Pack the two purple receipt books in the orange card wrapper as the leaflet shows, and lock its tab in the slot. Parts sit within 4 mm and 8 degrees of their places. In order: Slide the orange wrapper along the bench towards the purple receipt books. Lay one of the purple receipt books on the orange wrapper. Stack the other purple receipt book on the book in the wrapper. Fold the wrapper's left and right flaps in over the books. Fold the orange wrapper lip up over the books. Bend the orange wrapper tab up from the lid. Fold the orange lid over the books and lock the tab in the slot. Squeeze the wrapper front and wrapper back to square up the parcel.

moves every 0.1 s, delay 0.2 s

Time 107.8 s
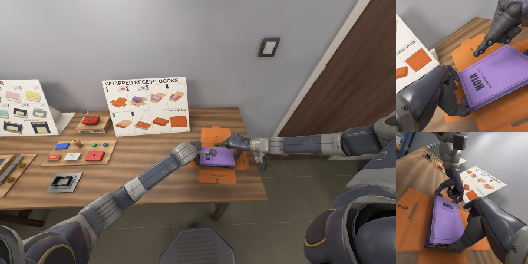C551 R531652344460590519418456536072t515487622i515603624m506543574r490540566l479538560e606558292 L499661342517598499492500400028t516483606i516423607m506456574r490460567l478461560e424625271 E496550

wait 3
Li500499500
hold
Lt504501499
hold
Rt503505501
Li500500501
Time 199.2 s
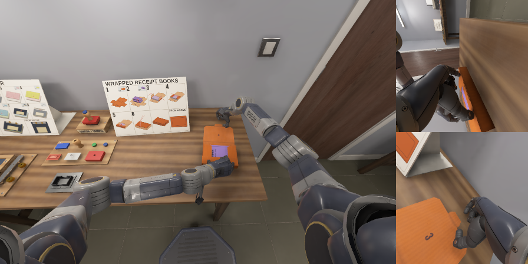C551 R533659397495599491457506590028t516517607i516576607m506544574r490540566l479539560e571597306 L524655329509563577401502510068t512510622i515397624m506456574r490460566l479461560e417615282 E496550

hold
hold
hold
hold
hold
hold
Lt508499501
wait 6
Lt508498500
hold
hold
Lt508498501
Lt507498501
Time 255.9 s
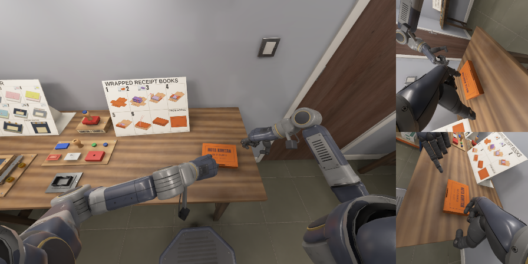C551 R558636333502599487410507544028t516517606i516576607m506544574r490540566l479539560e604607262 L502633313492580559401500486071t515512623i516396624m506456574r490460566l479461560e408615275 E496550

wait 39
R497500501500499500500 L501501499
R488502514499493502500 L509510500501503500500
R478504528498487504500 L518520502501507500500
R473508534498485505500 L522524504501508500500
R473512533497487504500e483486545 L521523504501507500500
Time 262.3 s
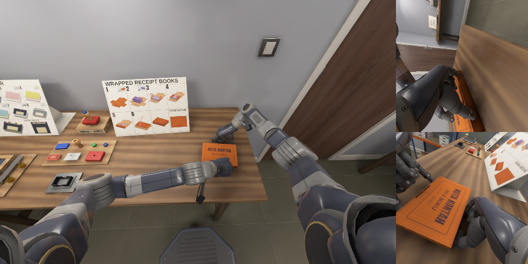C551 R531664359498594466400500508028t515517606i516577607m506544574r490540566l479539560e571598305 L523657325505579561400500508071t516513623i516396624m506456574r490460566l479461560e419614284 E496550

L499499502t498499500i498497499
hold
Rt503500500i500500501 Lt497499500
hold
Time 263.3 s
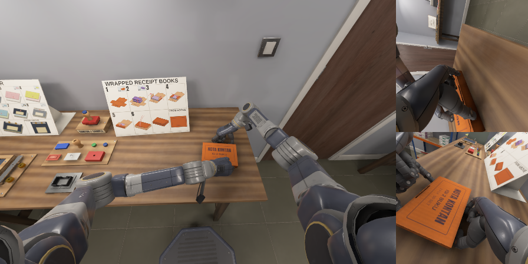C551 R531664359497594466400500508028t515517606i516577608m506544574r490540566l479539560e571598305 L523657325504579561400499508072t516513622i516394623m506456574r490460566l479461560e419614285 E496550

Rt505500500 Lt496494502
Ri500500499 L500499502t494494502
Lt496494501i498501500
Lt495495500
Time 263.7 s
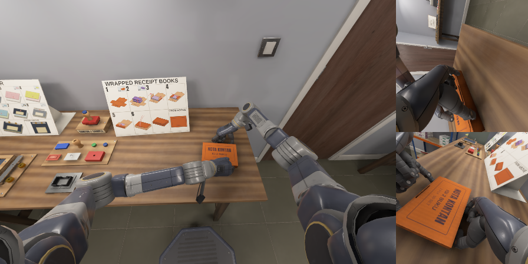C551 R531664359497594466400500508028t515517607i516577608m506544574r490540566l479539560e571598305 L523657325504579561400499508072t516511623i515393623m506456574r490460566l479461560e419614285 E496550

Rt505499500 Lt496496500i498501500
Lt495497500i498502500
Lt495497500
Rt505500500
Li498502501
Ri500500501 Li498504501
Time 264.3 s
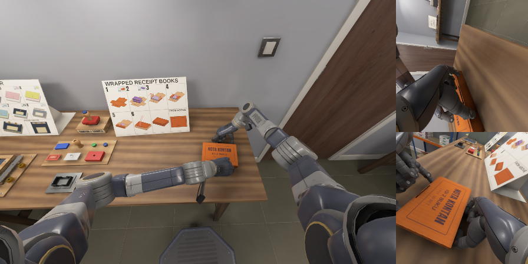C551 R531664359498594466400500507028t515517607i516577607m506544574r490540566l479539560e571598305 L524657325505579561400500508069t516509623i515394623m506456574r490460566l479461560e419614285 E496550

Li498506502
Li498507502
Rt505500499 Li498507502
Li498507502
Rt505500499 Li498507501
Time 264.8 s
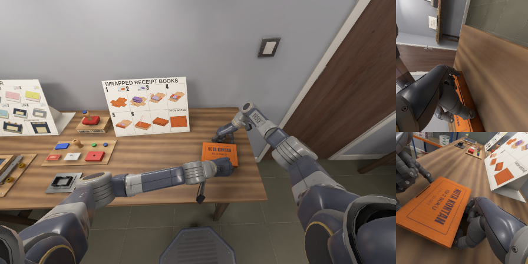C551 R531664359497594466400500507028t516517607i516577608m506544574r490540566l479539560e571598305 L524657325505579561400500508067t515509623i515396624m506456574r490460566l479461560e419614285 E496550

Rt506500499 Li498507501
hold
Rt505499500
Lt497498500i498506501
Rt505498500 Lt498499500i498507501
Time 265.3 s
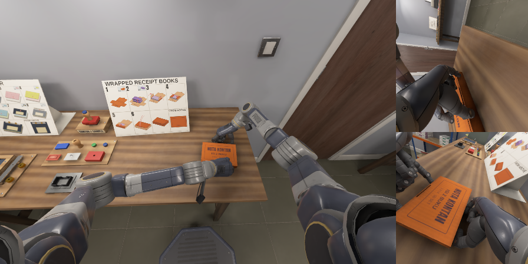C551 R531664359497594466400500508027t516518606i516577608m506544574r490540566l479539560e571598305 L524657325506579561400500509065t514508623i515399625m506456574r490460566l479461560e419613285 E496550

R499499497i500499499 L497500503i498508502
R499499498 L497500502i498508502
R500499499 L497500500t499499501i498509502
R500498500 L497500498t500500501
R501494502501500500500 L498500496t502504500
R502488504t502498499 L498499494t502505500
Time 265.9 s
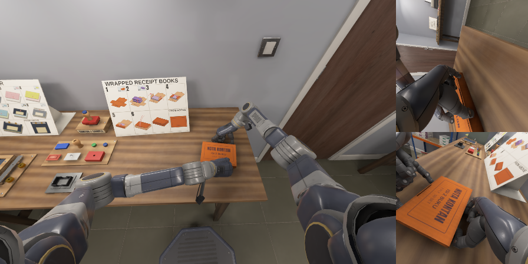C551 R531664360497594466400500508028t518517606i516576607m506544574r490540566l479539560e570598306 L524657324506579561400500509062t513507623i515403626m506456574r490460566l479461560e419614284 E496550

R503480503503501500500t499499500e512494500 L497496490i500501500
R505474501504501499500t496500500 L495493488500499500500i501490498
R513470493505502499500t496500500 L493489488500498500500i502487497
R520468486506505499500i500501501 L491486487500497500500
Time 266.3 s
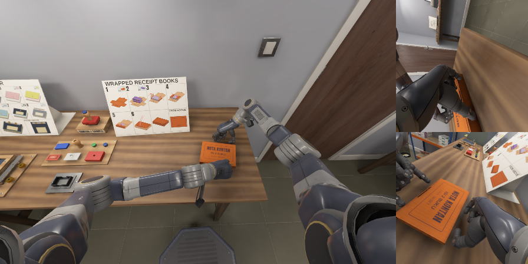C551 R532658361497595469400500508028t520517607i516576607m506544574r490540566l479539560e572596306 L523656321505579561400500508065t515512623i514408627m506456574r490460566l479461560e418615282 E496550

R525470480507507499500 L488484487500496500500
R526472477507508499500 L484482488500495500500i500498500
R527476475506509498500e533507463 L479480488500494500500
R526479473505511497500e529506461 L475479489500493500500
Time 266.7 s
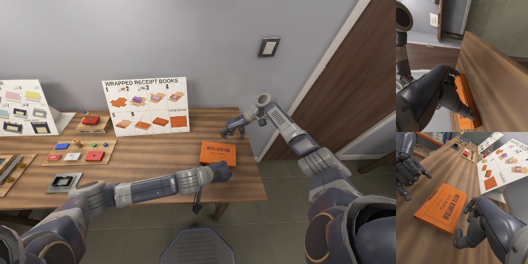C551 R541646356497598478401501516029t517517607i516577608m506544574r490540566l479539560e588598295 L518650317502579561400500503071t515512623i516395624m506456574r490460566l479461560e415617279 E496550

R526482470505513496500e525508458 L472477489500492501500
R527485468504515495500 L469475489500490501500
R520491476502511496500 L477481491500492500500
R508495490501505499500 L490492496
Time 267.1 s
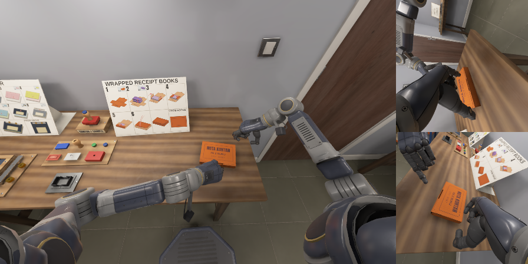C551 R553637345499599487406504534029t517517607i516577608m506544574r490540566l479539560e601602277 L507640312495579561400500492070t515512623i515396624m506456574r490460566l479461560e409617273 E496550

R500499499
hold
hold
hold
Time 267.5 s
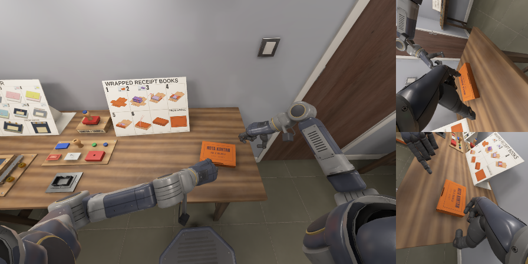C551 R557636341500599489409505541029t517517607i516577608m506544574r490540566l479539560e604604268 L502637311492579561401500487070t515512623i515397624m506456574r490460566l479461560e407617271 E496550

hold
R500498498 L500499498
L499499498
hold
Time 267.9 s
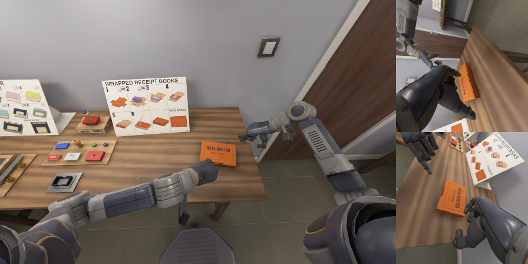C551 R557635341500599489409505541029t517517607i516577608m506544574r490540566l479539560e604604268 L502637311492579561401500487070t515512623i515397624m506456574r490460566l479461560e407617271 E496550

hold
hold
hold
hold
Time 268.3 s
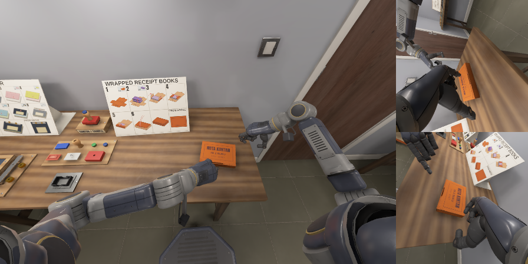C551 R557635340500599489409505541029t517517607i516577608m506544574r490540566l479539560e604604268 L502637311492579561401500487070t515512623i515397624m506456574r490460566l479461560e407617271 E496550

hold
hold
hold
